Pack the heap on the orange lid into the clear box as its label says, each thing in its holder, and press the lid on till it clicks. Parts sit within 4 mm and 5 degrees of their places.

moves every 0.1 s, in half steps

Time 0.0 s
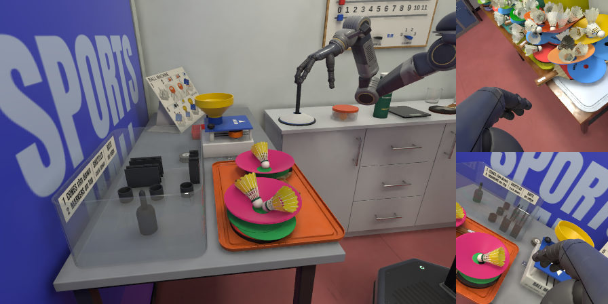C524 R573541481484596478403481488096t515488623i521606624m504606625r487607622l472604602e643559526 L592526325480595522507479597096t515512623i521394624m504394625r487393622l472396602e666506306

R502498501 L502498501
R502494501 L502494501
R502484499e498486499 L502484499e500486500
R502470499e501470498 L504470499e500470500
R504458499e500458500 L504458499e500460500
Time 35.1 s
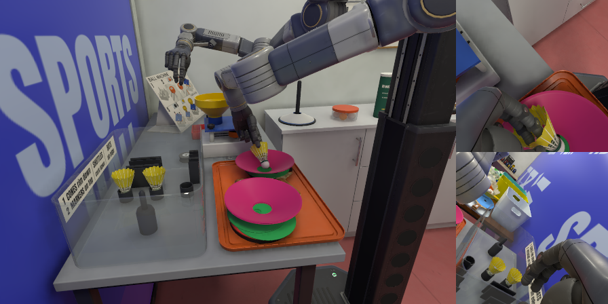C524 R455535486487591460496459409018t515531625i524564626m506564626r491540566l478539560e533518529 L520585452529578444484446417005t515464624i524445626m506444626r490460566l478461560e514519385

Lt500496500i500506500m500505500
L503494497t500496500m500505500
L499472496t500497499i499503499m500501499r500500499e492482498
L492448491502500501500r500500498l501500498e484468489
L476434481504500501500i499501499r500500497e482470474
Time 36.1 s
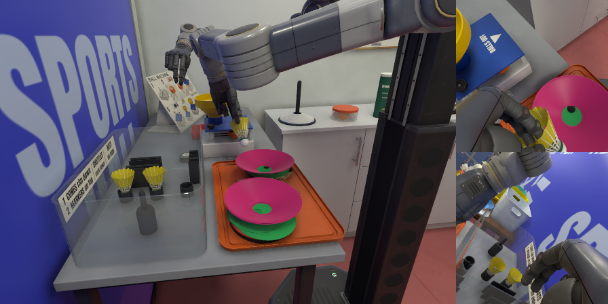C524 R455535486487591460496459409018t515531625i524564626m506564626r491540566l478539560e533518529 L501557440525588460491461409001t515462624i524447625m506446625r490460563l478461557e508509366

L432430447532492511500
L434432446536490512500
L432432445542488514500e521508412
L431436443544486515500e528514418
L428446438544486515500e533524428
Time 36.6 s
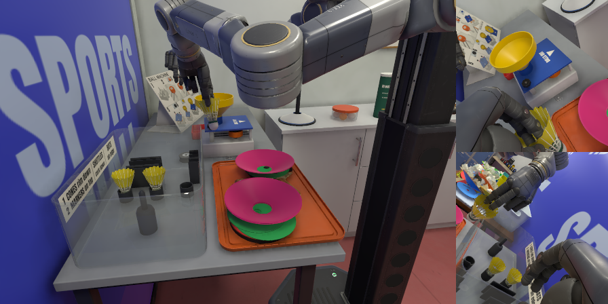C524 R455535486487591460496459409018t515531625i524564626m506564626r491540566l478539560e533518529 L481540426515599498505498400001t515462624i524447625m506446625r490460563l478461557e513510342

L429460434541484516500
L436492434535484516500
L448530435527484514500
L471568448521484512500
L492588464515486513500e559572482
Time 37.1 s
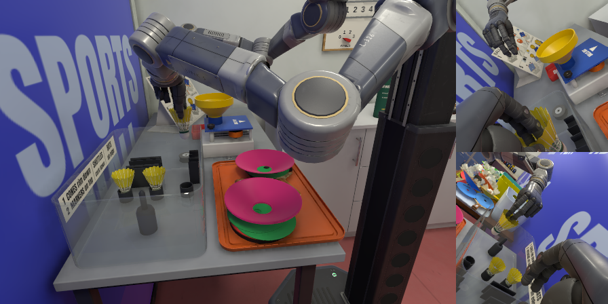C524 R455535486487591460496459409018t515531625i524564626m506564626r491540566l478539560e533518529 L466546411499596528518527405001t515462624i524447625m506446625r490460563l478461557e526525329

L500592477507490510500e552560492
L502586486504492507500e541550503
L502580492503496505500e531540509
L501574496e521530514
L501572496e514524516
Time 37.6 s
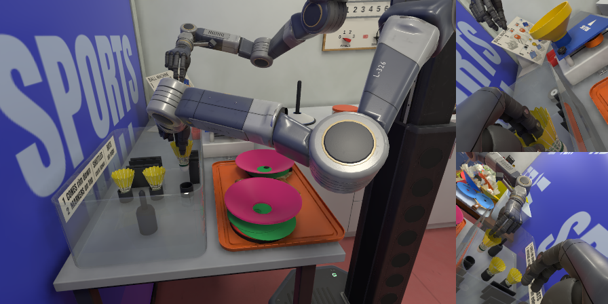C524 R455535486487591460496459409018t515531625i524564626m506564626r491540566l478539560e533518529 L466569409493595531521531407001t515462624i524447625m506446625r490460563l478461557e537538330

L502566499e510520515
L504538499
L502510499
hold
hold
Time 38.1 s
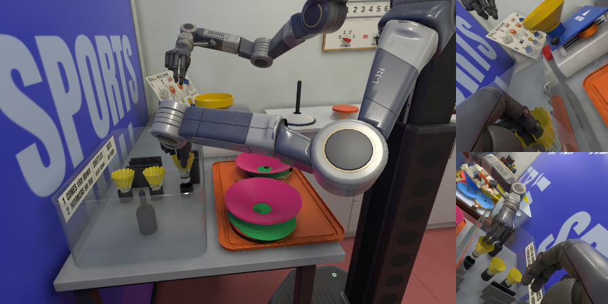C524 R455535486487591460496459409018t515531625i524564626m506564626r491540566l478539560e533518529 L466577409493595530521531407001t515462624i524447625m506446625r490460563l478461557e539541332

hold
hold
L504510495508500502500
L506524493515500504500
L505528495
L503528497
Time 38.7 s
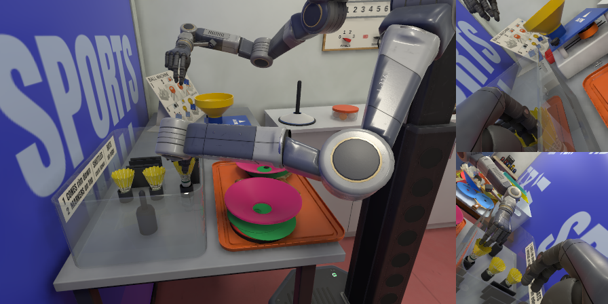C524 R455535486487591460496459409018t515531625i524564626m506564626r491540566l478539560e533518529 L466581408491593537520538410001t515462624i524447625m506446625r490460563l478461557e543545333

L502526499
L503526497
L503522497
L502516499
L502508499
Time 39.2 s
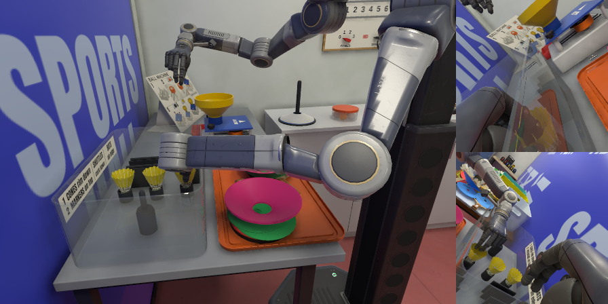C524 R455535486487591460496459409018t515531625i524564626m506564626r491540566l478539560e533518529 L466588408491593537520538410001t515462624i524447625m506446625r490460563l478461557e543547335

hold
hold
hold
Lt501498499i500501500r500499499
Lt500499500m500501500r500500499
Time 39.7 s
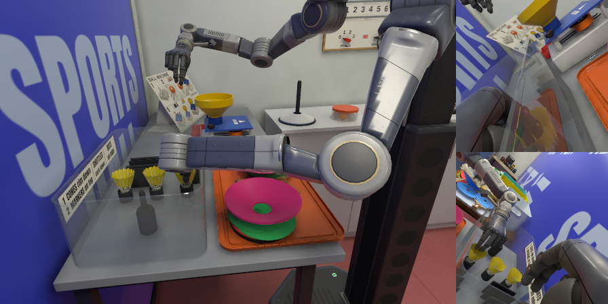C524 R455535486487591460496459409018t515531625i524564626m506564626r491540566l478539560e533518529 L466588408491593537520538410001t515462624i524447626m506446625r490460563l478461557e543547335

Lt500501500i500499500m500499500r500501500
Lt500502500i500498500m500498500r500500501
Lt500504500i500496500m500496500
Lt500505500i500495500m500495500
Lt500505500i500492500m500493500r500500501l500500501
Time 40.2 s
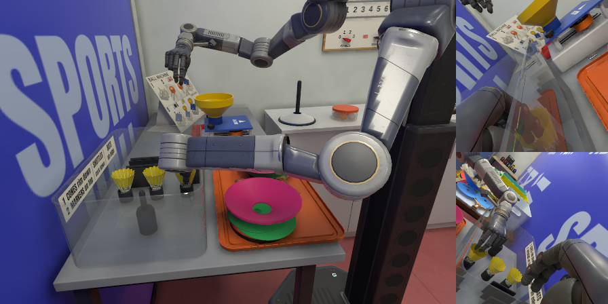C524 R455535486487591460496459409018t515531625i524564626m506564626r491540566l478539560e533518529 L466588408491593537520538409010t515467624i524443625m506441625r490460564l478461557e543547335

Li500493500r500500502l500500502
hold
hold
R511500497500502500500 L502496499l501500501
R551504490501510498500 L504480493
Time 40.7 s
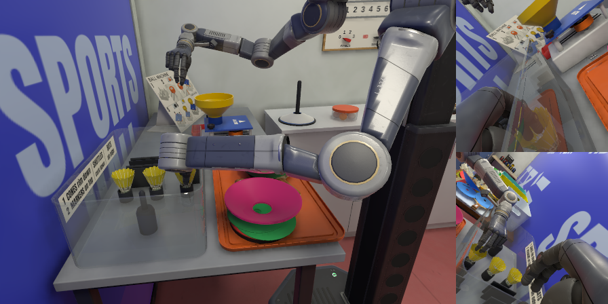C524 R457536485486591461494460409018t515531625i524564626m506564626r491540566l478539560e534518529 L466587408491593537520538409018t515469624i524437625m506437625r490460566l479461559e543547335

R594508483503518497500 L506462485
R617508477505522497500 L508446486e498486479
R615508475506520500500 L508434488e492478477
R573504479506512502500 L507422491497502497500e479470477
R524500490 L507414498492504491500e465458477
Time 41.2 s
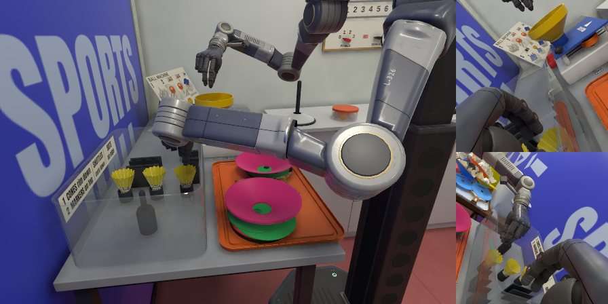C524 R481538481481593468479464409018t515531625i524564626m506564626r491540566l478539560e561533531 L468569405493593535520535409018t515470624i524437625m506437625r490460566l479461560e542542330

R501502496 L523416507482510484500e452444478
L548424516471516479500e443432482
L569444522461518476500e441430494
L578468525455518477500e441434510
L575500528452514480500e443442525
